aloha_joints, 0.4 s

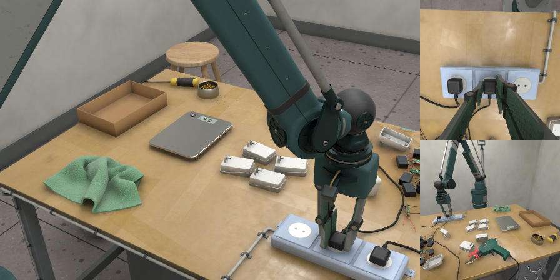R joints 79 40 149 0 90 -35, 170 -749 60, 0 0 -100, 70 71 0, 33. Torso joints 179. Camera -624 -349 856, 83 -14 -53, -20 -98 -5
[1.387, 0.697, 2.601, 0.001, 1.570, -0.605, 0.20, 0.179]

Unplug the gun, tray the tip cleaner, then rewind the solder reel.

[1.387, 0.673, 2.577, 0.002, 1.571, -0.605, 0.15, 0.179]
